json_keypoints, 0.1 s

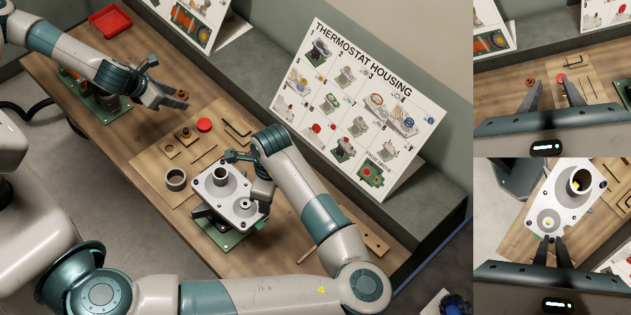R 524 -188 1030, 0 0 -100, 89 46 0, 18. L 606 230 990, 62 -10 -78, -16 -99 1, 54. Base. Camera 32 -588 2234, 38 38 -84, 71 -70 0
{"right": {"points": [524.3, -188.1, 1150.1, 507.3, -196.5, 1030.1, 540.9, -179.2, 1030.1]}, "left": {"points": [531.8, 242.2, 1083.1, 600.6, 193.4, 990.2, 612.0, 266.1, 989.6]}, "base": [0.0, 0.0, 0.000]}

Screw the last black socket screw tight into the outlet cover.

{"right": {"points": [524.7, -188.0, 1150.4, 516.3, -205.0, 1030.4, 532.2, -170.7, 1030.4]}, "left": {"points": [531.7, 242.3, 1083.4, 600.5, 193.5, 990.5, 612.0, 266.2, 990.0]}, "base": [0.0, -0.2, 0.000]}
